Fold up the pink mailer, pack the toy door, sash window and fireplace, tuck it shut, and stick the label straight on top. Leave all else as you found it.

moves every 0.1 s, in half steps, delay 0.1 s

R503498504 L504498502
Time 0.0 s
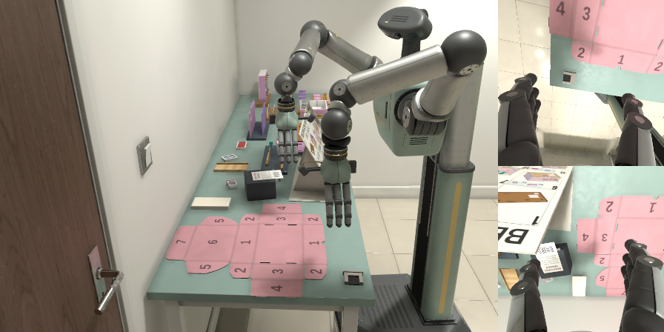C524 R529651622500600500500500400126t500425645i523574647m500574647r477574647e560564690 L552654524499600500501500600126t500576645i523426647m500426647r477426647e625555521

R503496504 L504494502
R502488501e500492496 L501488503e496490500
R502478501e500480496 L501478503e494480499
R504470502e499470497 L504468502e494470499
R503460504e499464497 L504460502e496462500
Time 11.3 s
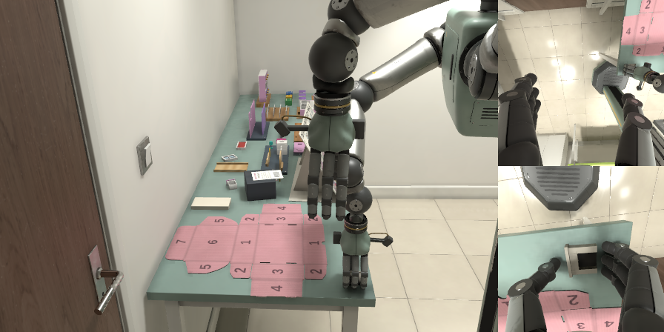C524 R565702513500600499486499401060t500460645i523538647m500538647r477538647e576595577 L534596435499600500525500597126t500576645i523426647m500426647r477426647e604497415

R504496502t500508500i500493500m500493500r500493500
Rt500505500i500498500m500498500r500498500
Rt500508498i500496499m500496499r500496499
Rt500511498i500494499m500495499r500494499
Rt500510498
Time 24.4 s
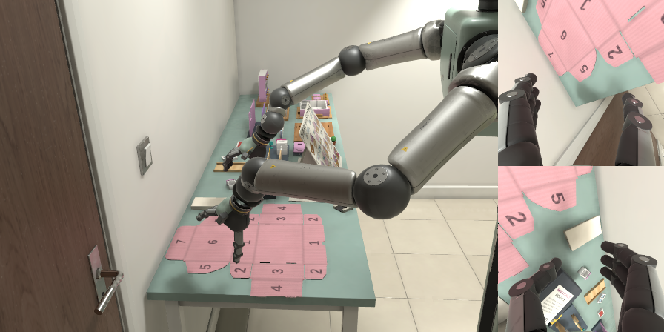C524 R484669621446582518422443527061t500460645i523539647m500539646r477539647e587580641 L475669518460582541556557440126t500576645i523426647m500426647r477426647e560600438

L502496510
L503498504
L502498501500500500500
hold
hold
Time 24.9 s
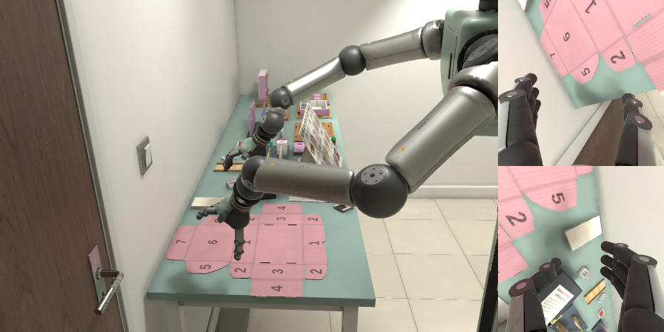C524 R484669621446582518422443527061t500460645i523539647m500539646r477539647e587580641 L475669520460582541558557442126t500576645i523426647m500426647r477426647e559600439

hold
hold
L504496500
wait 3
R504518502t500496500i500503500m500503500r500503500 L504522500t500496500i500504500m500504500r500504500
R504540502502502501500t500493500i500507500m500507500r500507500 L504544500t500495500i500505500m500505500r500505500
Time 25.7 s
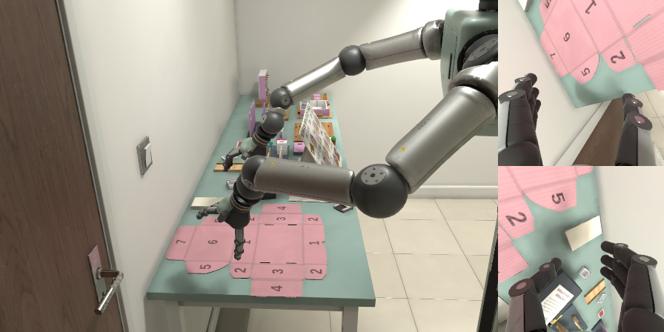C524 R485670621446582518422443527062t500459645i523539647m500539646r477539647e587581640 L476671519460582541558557442126t500575645i523427647m500427647r477427647e560601439

R504554500t500490500i500510500m500510500r500510500 L504556500t500495500i500505500m500505500r500505500
R503552499t500488500i500511500m500511500r500511500 L502550501502498501500t500498500i500501500m500501500r500501500
R504532502t500488500i500511500m500511500r500511500 L503530499t500491502i500504501m500504501r500504501
Rt500487500i500512500m500511500r500511500 L503508499t500499500i500501500m500501500r500501500
Rt500490500i500512500m500511500r500512500 Lt500496502i500503501m500503501r500503501
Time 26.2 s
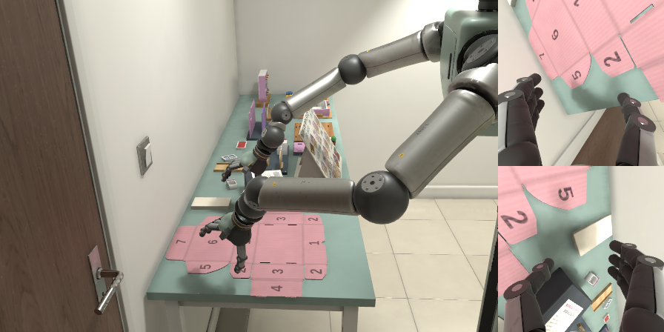C524 R484681622446582519423443527093t500444645i523555647m500555647r477555647e587587636 L476682519459582541558558442116t500567646i523433647m500433647r477433647e561605442

R504498500t500489500i500511500m500511500r500512500 Lt500502498i500499499m500499499r500499499
Rt500494500i500508500m500509500r500509500 Lt500498500i500501500m500501500r500501500
Rt500493500 Lt500493501i500503501m500503501r500503501
Lt500502500i500499500m500499500r500499500
Lt500504499
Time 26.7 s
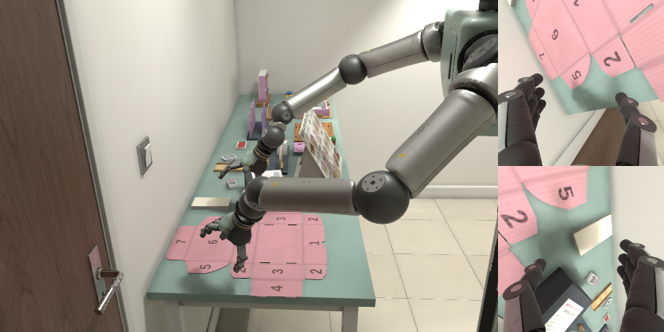C524 R485681622446582519423443527117t500433645i523567647m500568647r477568647e587587636 L476682519459582541558558442112t500564646i523435648m500435648r477435648e561605442

R503498499 L504498502i500498499m500498499r500498499
R503516499 L504516502
R502540496 L504540504
R502554492498498499500 L506552505
R501552489 L506552505
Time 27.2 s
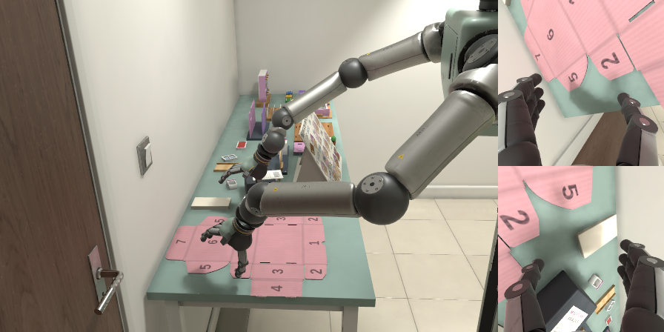C524 R484688621446582518422443527119t500431645i523567647m500568647r477568647e586591632 L476689520459582541558557442118t500569645i523433647m500433647r477433647e562608445

R510536489 L513536509
R521516484 L522516513
R528510480t500497499 L531512518500502500500
R526506479t500493498 L533508519
R518504487t500491497 L522506513t500505499
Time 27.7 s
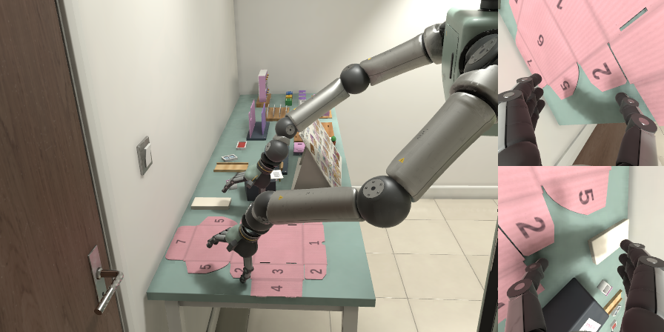C524 R488692617446582518422443527112t500438647i523567647m500568647r477568647e588594632 L481693523460582540558557441115t500565646i523433647m500433647r477433647e564610446

R511504492t500489497 L513506506t500506498
Rt500489497 Lt500507498
Rt500488497 Lt500507498
R508504497t500487496 L507506499t500508498
R515504478502502501500t500487496 L510506480
R527506455502504501500t500487496 L512506457503502499500t500508498
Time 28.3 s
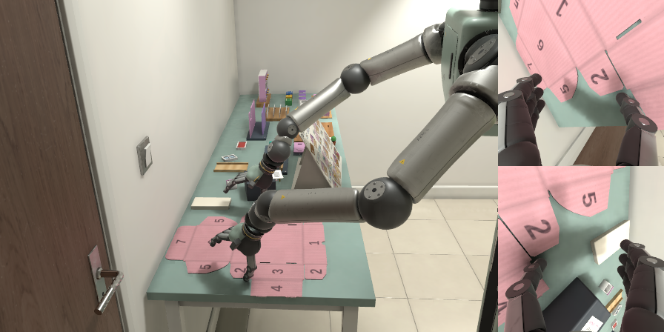C524 R490692615446582519423443527116t500433646i523567647m500568647r477568647e588594633 L482693523460582541557557441115t500566646i523433647m500433647r477433647e564610444

R537506443502506501500t500488496 L518506442503504499500t500509497
R546508443502506501500t500488496 L524508443502506501500t500509497
R552508450500506500500e508512502 L533508452502506501500t500510497
R556508459t500489496e510510507 L540508460
R561508468499504502500e516512512 L547508468500504500500
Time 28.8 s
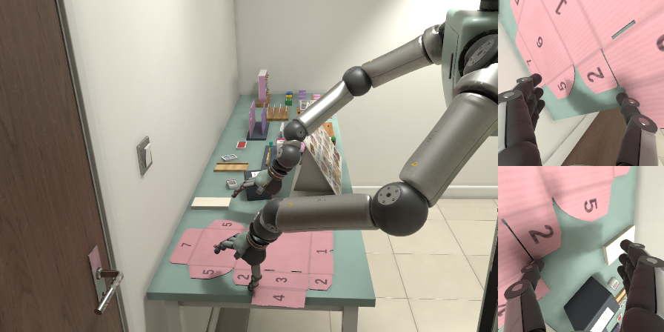C524 R499692603447582522424443530119t500431645i523567647m500568647r477568647e590597634 L487693511461582543555558440116t500567646i523433647m500433647r477433647e570608433

R565508472501504503500e520516514 L553510470500506500500t500511496
R568508476502504501500e521516512 L555510474
R569508478500504500500t500489496e521516512 L558510477501504498500t500511496
R570508481500504500500e522516513 L555504483502504501500t500505498
R571508484502504501500e522516513 L554498486t500496501
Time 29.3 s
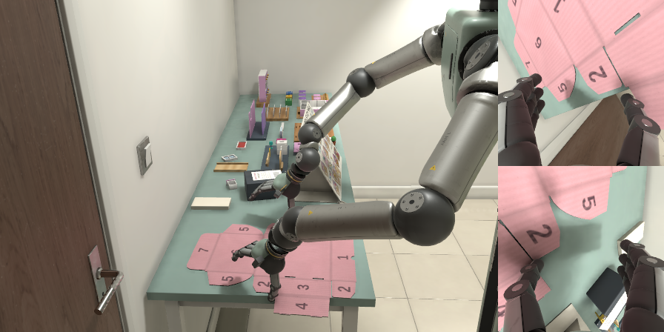C524 R516692595448582523425443534119t500431645i523567647m500568647r477568647e596600638 L501694504463582544553558438125t500576642i523433647m500433647r477433647e577606422

R571508486e522514513 L556498490500502500500t500494502
R571508488502502501500e524514514 L555498492500504500500t500494502
R572508491502502501500t500490496e525514512 L555498492
R571508493502502501500e525514512 L555498493500502500500
R571508493502502501500e523514512 L555498493500502500500
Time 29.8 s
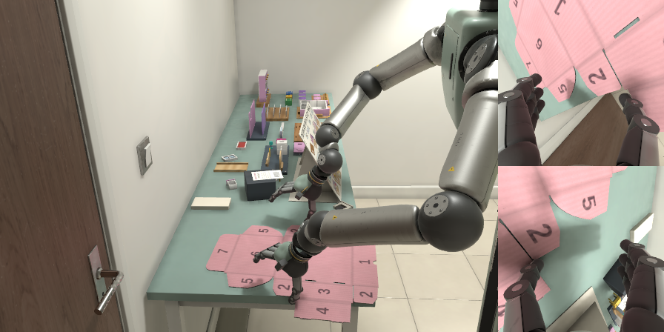C524 R533692592449582525426443536119t500431645i523567647m500568647r477568647e603604643 L516694502464582545551558436119t500569644i523433647m500433647r477433647e585603414

R572508493e523512512 L556498494501504498500
R572506495502502501500e526512511 L555498496
R572506495 L555498496500502500500
R547488501 L534482494
R514466507e538524505 L503458495
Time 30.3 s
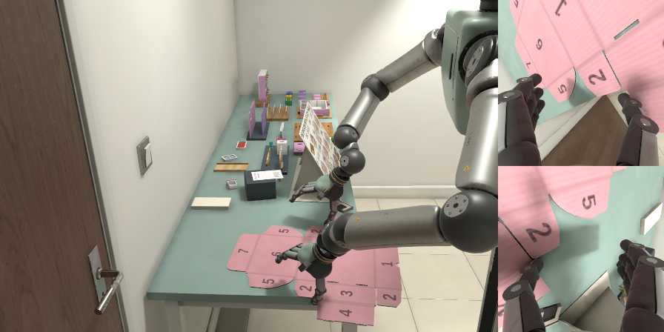C524 R549691590449582525426443537124t500426643i523567647m500568647r477568647e611607646 L529693500465582546550558435119t500569645i523433647m500433647r477433647e590599408

R493444510t500498500 L488444496
R492440507t500506503 L489442499
R494440504t500508503 L492442498
R498462504t500507502 L498462499
hold
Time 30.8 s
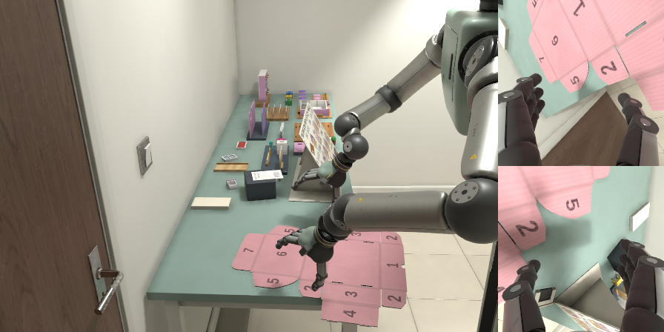C524 R547678592449582525427443537122t500428644i523567647m500568647r477568647e623620641 L526679499465582546550558435119t500569645i523433647m500433647r477433647e588592405

R501496503 L502498501
hold
hold
hold
hold
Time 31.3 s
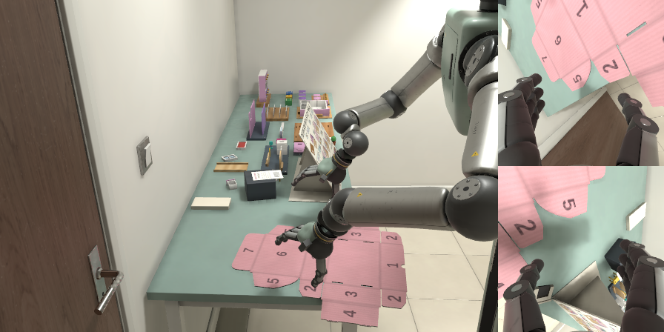C524 R547678592449582526427442537119t500431645i523567647m500568647r477568647e623620641 L526679499466582546550558435119t500569645i523433647m500433647r477433647e588592405

L503498504
hold
hold
hold
B497502500
B488508501
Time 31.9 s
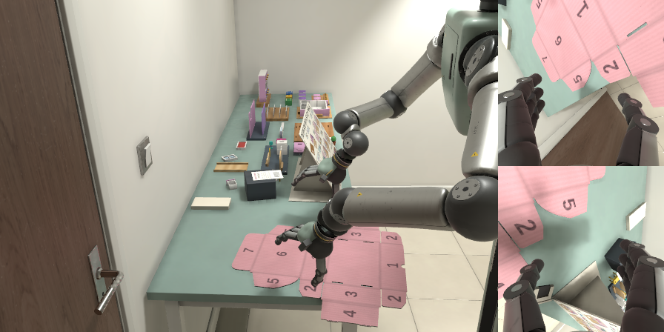C524 R547678592449582526427443537119t500431645i523567647m500568647r477568647e624620641 L527679499466582546550558435119t500569645i523433647m500433647r477433647e589592405

L504498497 B475517501
B463524502
B457528502
B459527502
B466522501
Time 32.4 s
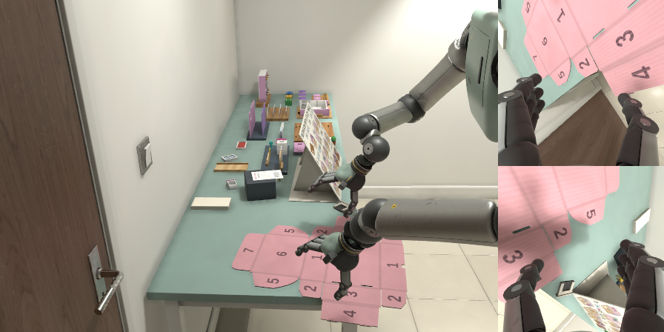C524 R565677572448581526427442536119t500431645i523567647m500568647r477568647e639620624 L545678478465581546550558436119t500569645i523433647m500433647r477433647e605592388

B477515501
hold
hold
hold
hold
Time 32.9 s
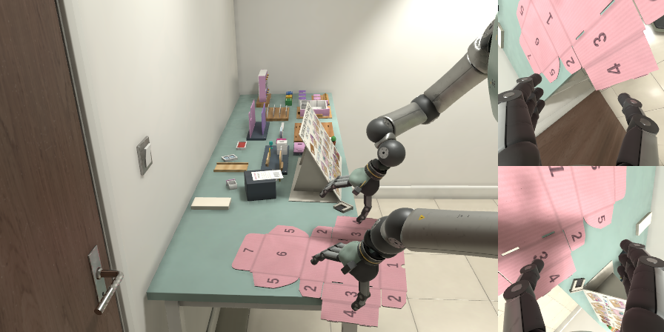C524 R566678571449582526427443536119t500431645i523567647m500568647r477568647e642619619 L546679477465582546551557436119t500569645i523433647m500433647r477433647e609593383

hold
L510496494
hold
hold
hold
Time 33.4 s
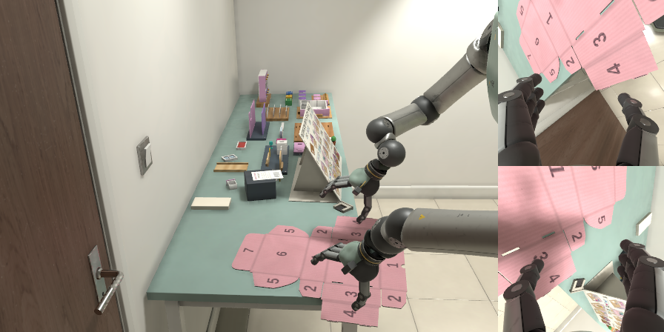C524 R567677569448582526427442536119t500431645i523567647m500568647r477568647e642620619 L547679476465582546550558436119t500569645i523433647m500433647r477433647e610592383

hold
R512502488508486497500t500502501m500499500r500499500 L488498507506502505500t500498500i500502500m500502500r500502500
R525506472516474495500t500505501i500496500m500495500r500496500e499502497 L473498514515506510500t500495500i500505500m500505500r500505500
R529506468519468494500t500508500i500493500m500492500r500492500e502504496 L468498515519508512500
R528508469517468493500t500504500i500491500m500496500r500496500e496502498 L466498514519506512500t500496500i500504500m500504500r500504500
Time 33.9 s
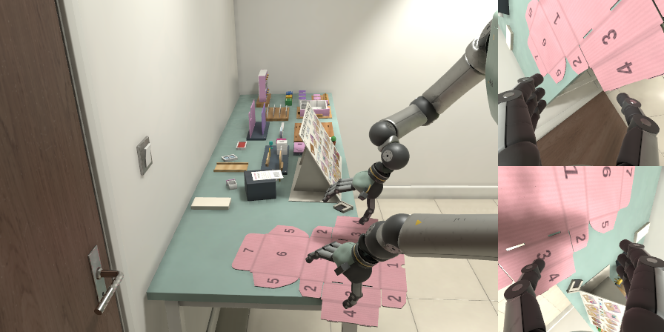C524 R571679564447581525420443515107t500436645i523562647m500561647r477562647e643621618 L541678479462574556544567440109t500565645i523438647m500438647r477438647e610594383

R526508470517468493500i500497500m500496500r500496500e491500496 L465500516517506511500t500497500i500504500m500504500r500504500
R526508470517470493500t500501500i500497500m500497500r500496500e490502493 L464498518517506511500i500504500m500504500r500504500
R526508470517470493500t500502500m500497500e489502490 L464498518519506512500t500497500
R526506470516470495500t500504500e487504489 L467500517519506512500t500497500i500502500m500502500r500502500
R527506469518468495500t500502500i500500499r500500499e488504488 L467498517517506511500t500498501
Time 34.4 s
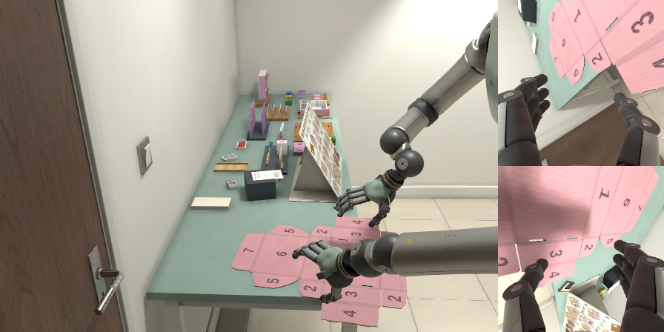C524 R578682556445580522417448482101t500439645i523558647m500558647r477558647e641621616 L531679484460559569533580450101t500561645i523442647m500442647r477442647e609599387

R527508469519468494500t500508501i500496500m500495500r500496500e491506487 L467498517517506511500t500492502i500505501m500505501r500505501
R527510469517468493500t500501500i500500499m500499500r500500499 L464498518518506513500t500498500i500501500m500501500r500501500
R528510471517470493500t500504500i500498500m500498500r500498500 L466500519519506512500t500496500i500502500m500502500r500502500
R528508471517470493500t500499499i500502500m500502500r500502500e499510484 L465498516517506511500t500502499i500498500m500498500r500498500
R526508470517470493500e498508486 L467498517517506511500
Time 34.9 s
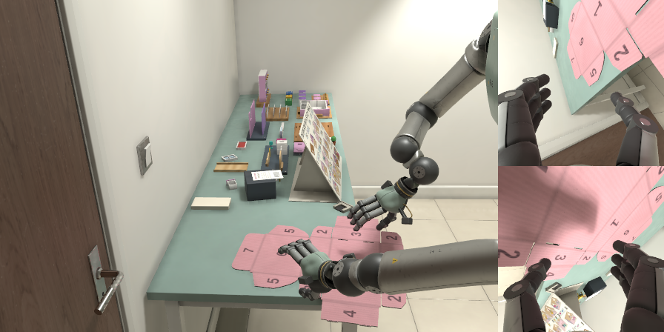C524 R584684548444580520423458453095t500443646i523556647m500556647r477556646e639623612 L522678488459544580523590462095t500557646i523444647m500444647r477444647e606606394

R526508470517468493500t500498499e495508484 L466498519517506511500
R528508471517468493500e495508484 L469502518517506511500
R526508470519470494500e498510481 L470504516517506511500
R527508469519470494500e500512478 L474508516517506511500
R528508469517468493500e499512479 L479514516518508509500
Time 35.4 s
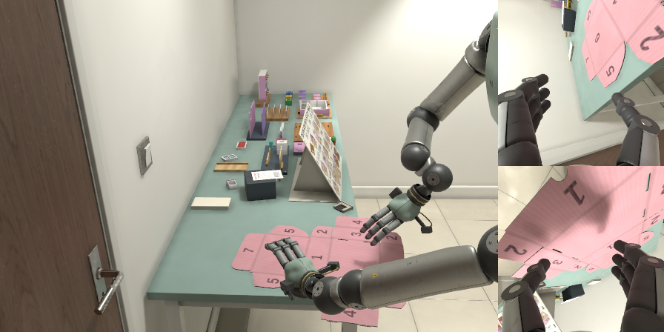C524 R591687538444581517441475423098t500441645i523558647m500557647r477558647e639626607 L512680493461524589510597478099t500559645i523443647m500443647r477443647e601613405

R526506470516468495500e496510480 L483520516518508509500
R525508472516470495500e496510480 L490524515518508509500
R526514470517472493500e487504480 L496526513516508508500
R520540477512480495500e444478479 L498516508509504504500
R511564487505488498500e401454471
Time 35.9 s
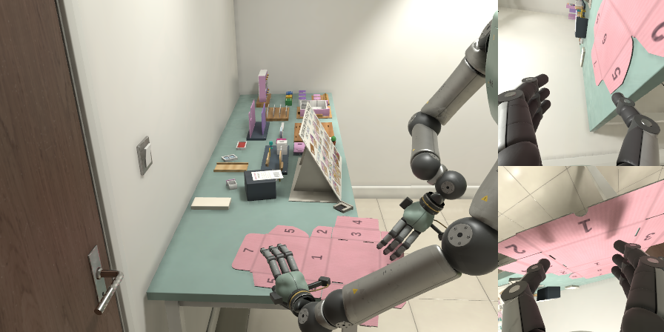C524 R597692531444582514459488409098t500441645i523558647m500557647r477558647e634626601 L510685496466510593503599490099t500559645i523443647m500443647r477443647e594619422

R503556499e411456472 L502500501500500500500
R501536503e446470478 L503498499
R505526503e462476481
R504522504 L505496507
R501514503 L502496528500502500500
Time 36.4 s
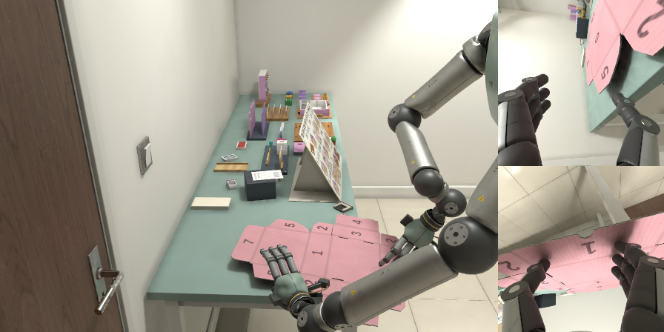C524 R597703531444582514461489408098t500441645i523558647m500557647r477558647e618618595 L510685496466510593503599490099t500559645i523443647m500443647r477443647e595620422

Ri500499500 L498498548502506501500
R502500501 L496496558504506502500
Ri500498500 L496494563504506502500
L499496560502506501500
L499494555502506501500
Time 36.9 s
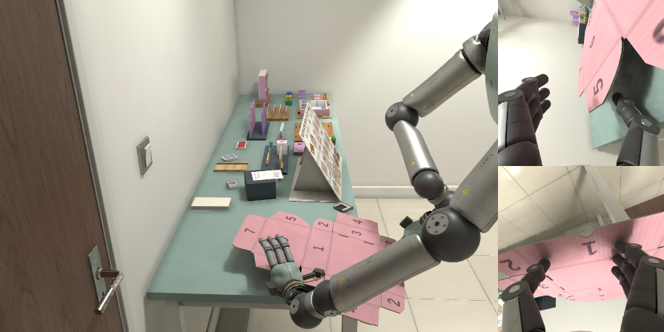C524 R597704531444582513461489408098t500441645i523559646m500557647r477558647e617617594 L509685511471507595502600493099t500559645i523443647m500443647r477443647e589620434

R502500501502500501500 L499496533
hold
Ri500497501 L504496502
hold
hold
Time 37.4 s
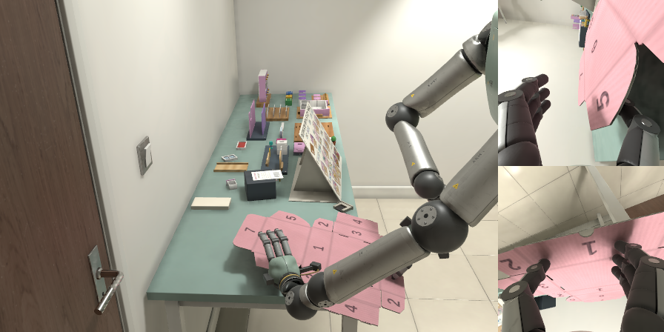C524 R597704531444582514462489408098t500441645i523558647m500557647r477558647e617618594 L508685515472507596502600494099t500559645i523443647m500443647r477443647e588620438

R503478499 L502498501
R502458501
R493456505
R480462508503498504500i500501500
R449480513503498508500
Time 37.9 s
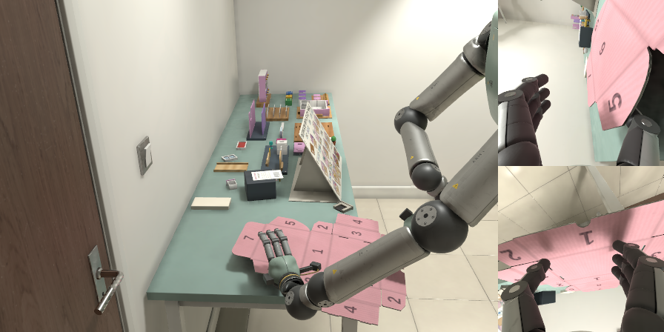C524 R595695532443581514462489408098t500441645i523556647m500557647r477558647e627623600 L508685516472507596502600493099t500559645i523443647m500443647r477443647e588620438

R420498518503500513500
R406504523504500515500
R415506523503500513500
R450512515501500507500
R483518507
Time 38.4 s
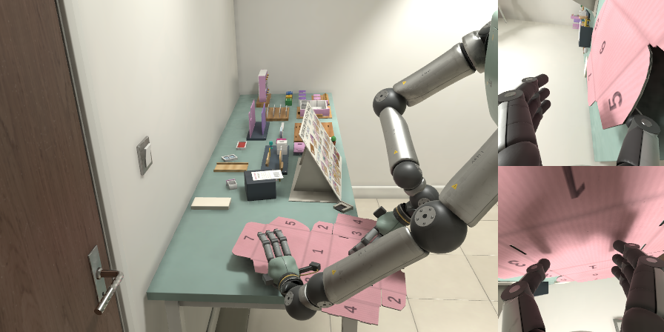C524 R574698537435574516463488408098t500441645i523557647m500557647r477558647e605604594 L508685515472507596502600494099t500559645i523443647m500443647r477443647e588620438

R501520503
R504520502500500500500e486490478
R504516500
R504512500
Ri500501500
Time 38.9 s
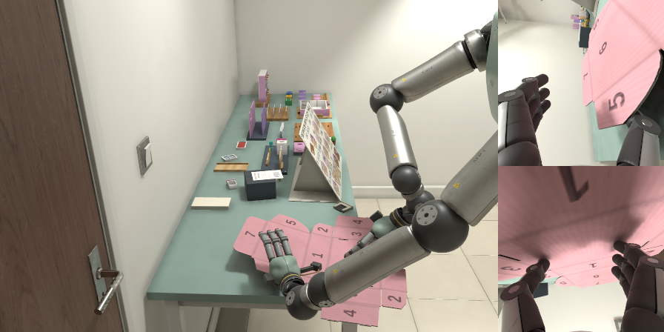C524 R573700537434574516463487408099t500440644i523557647m500557647r477558647e603602591 L509685515472507596502600494100t500560645i523443647m500443647r477443647e588620439

Lt500498499
Rt500501501 L502492501500502500500
L504474500500516500500t500498500
L508452497499530502500
L517434493499534502500t500498501
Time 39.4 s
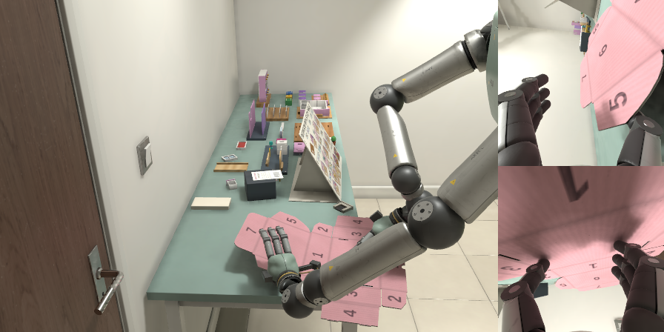C524 R573699537434574516463487408099t500440645i523557646m500557647r477558647e603602591 L510678515486507599500600493100t500561644i523443647m500443647r477443647e584616439

L528422489500536500500
L541420485501536498500t500497501
Rt500501501 L552426485501534498500t500496501
L564434483500526500500
L573442483500520500500t500496501
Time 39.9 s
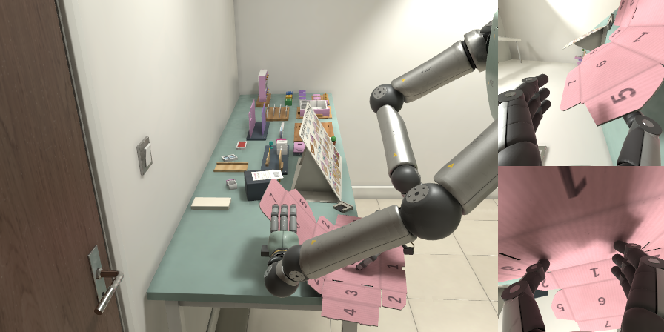C524 R573699536435574516463487408099t500440645i523557646m500557647r477558647e603602591 L524659511514506599498600494100t500560645i523443647m500443647r477443647e579604423

Rt500502501i500502501 L585456482500512500500
L589468482498506499500
Rt500502500 L592482481498504499500t500497501
L592492481
L594506482498502499500e543490445
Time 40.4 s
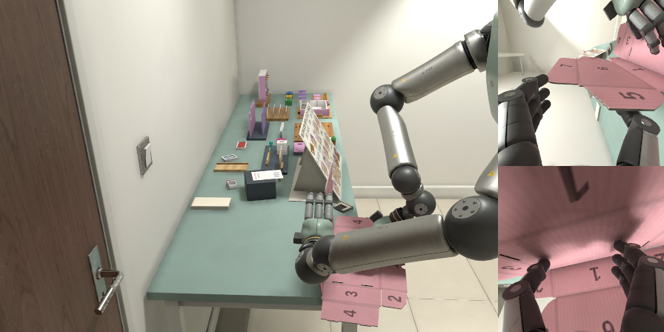C524 R574700537435574516463488408099t500441645i523558647m500557647r477558647e603602591 L545653506518508598498600493097t500558645i523443647m500443647r477443647e591600401

R504512500 L588516484498504499500t500499500
L575524484
L557526488t500501500
L534516494
L512504499
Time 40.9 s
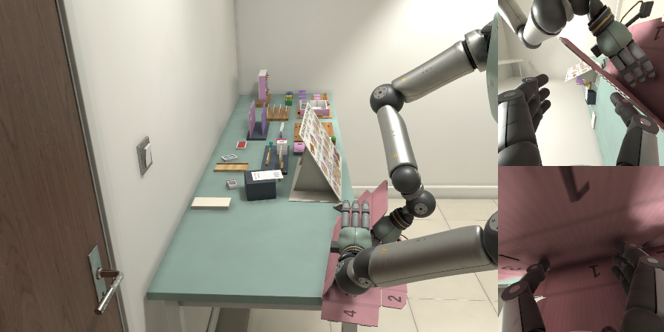C524 R573700537435574516463487408099t500441645i523557647m500557647r477558647e603602591 L563659502520508598498600492097t500557646i523443647m500443647r477443647e599599394

Ri500502500 Lt500502499
hold
Lt500502499
Lt500503499
hold
Lt500503500
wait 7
Ri500502499
hold
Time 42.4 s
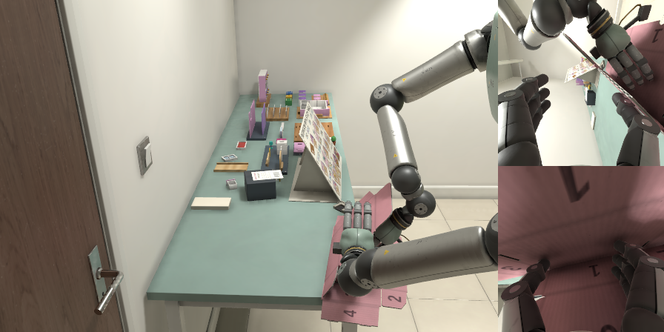C524 R573700537435574516463488408099t500441645i523558647m500557647r477558647e603602591 L563658502520508598498600492099t500560645i523443647m500443647r477443647e599599394

hold
L467484508
L431470517
Rt500501501i500501501 L413470522500498500500
L415482523
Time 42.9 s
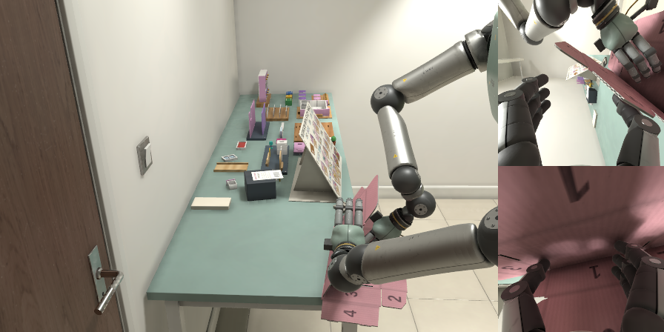C524 R573700537435574517463488408099t500441645i523558646m500557647r477558647e603603591 L551654505520508598498600492100t500560645i523443647m500443647r477443647e593599399

L412494524502498501500t500500499
L412504524503498499500
L415518523
L415528523500496500500t500499500
L424540523500488500500
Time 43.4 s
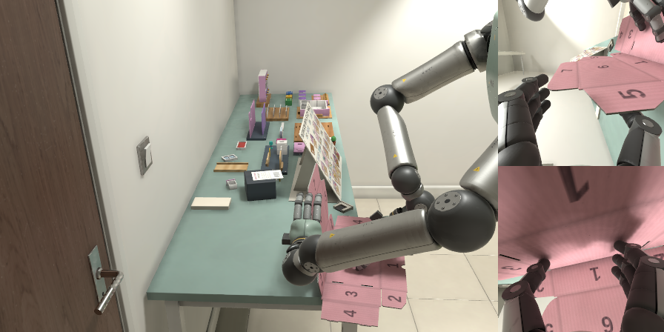C524 R573700537435574516463488408099t500441645i523557646m500557647r477558647e603603591 L527657511518506598499600494100t500560644i523443647m500443647r477443647e580602419

L435546519499482502500
L464534509499486502500
L490512502
Ri500501501 L500502500
hold
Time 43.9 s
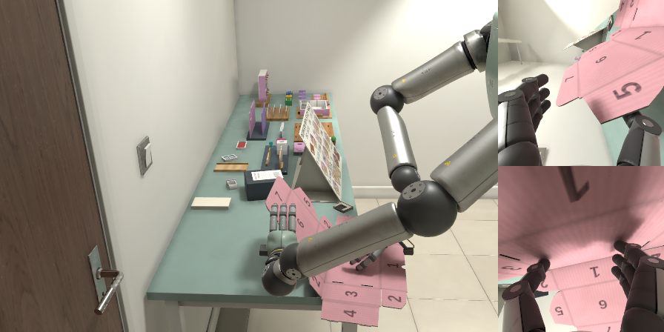C524 R573700537435574517463488408098t500441645i523558646m500557647r477558647e603603591 L518663513510506599499600494099t500559644i523443647m500443647r477443647e578605430

Rt500501500
hold
hold
R499486506496500494500t500497500i500506500m500504500r500504500 L489498454
R497460514492500489500t500493500i500510500m500507500r500507500 L484496412498500499500
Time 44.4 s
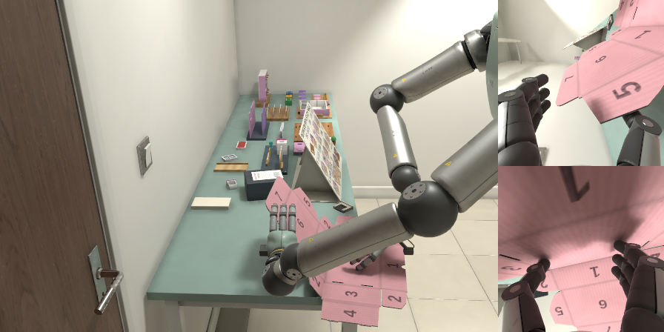C524 R574699537436576515463487408100t500441645i523560647m500558647r477558647e603602593 L517664510510506599499600494099t500559644i523443647m500443647r477443647e577605429

R495446524480498490500t500491500i500510500m500509500r500509500 L502490410491500500500
R502452532472496488500t500492500i500505500 L536484440483500503500
R506456537469496487500e489384577 L562476461474500503500
R509462536469496487500t500498500i500499500e521416588 L577472480470500503500
R507464539470494489500e546438601 L582472492467502504500e545460413
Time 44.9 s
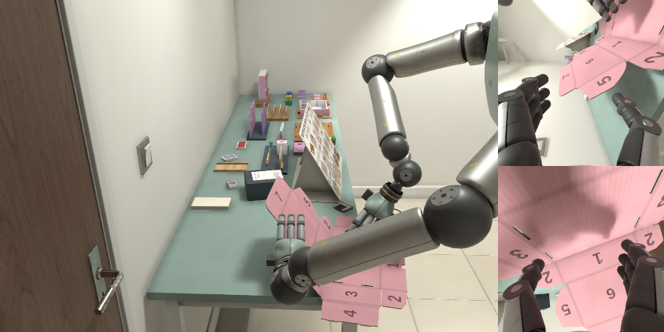C524 R573687544445584495463470412118t500431645i523568647m500567647r477567647e602579613 L525660493508524597498597476099t500559644i523443647m500443647r477443647e585595404

R506464543469490491500e567452604 L580474495463502502500e541460431
R505466545470484492500e580464600 L569482501461502503500
R505468545471480495500e591476592 L555492507462502504500
R506470543474474498500e598488582 L540500513462500504500
R507472544477470502500e600496569 L531506518461500503500
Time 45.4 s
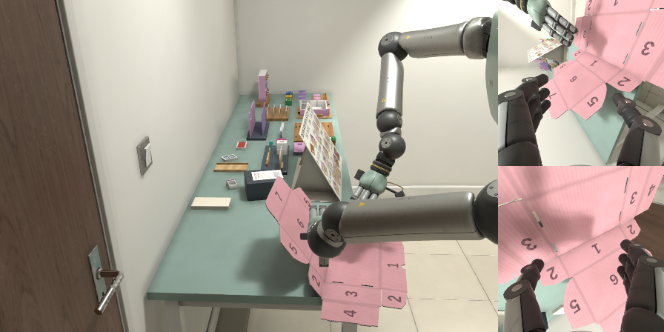C524 R575677556454581462477448418119t500431645i523568647m500567647r477568647e624570639 L542658494507560580495580440099t500559644i523443647m500443647r477443647e592585391

R508474546479468503500e595500556 L526508520461500503500
R506476546479468503500e584504542 L523508520461500503500
R506476546480466504500e572504531 L526510520461498503500
R508478542481466502500e553506519 L524510519461498503500
R501486543480470504500e531510509 L524510519461500503500
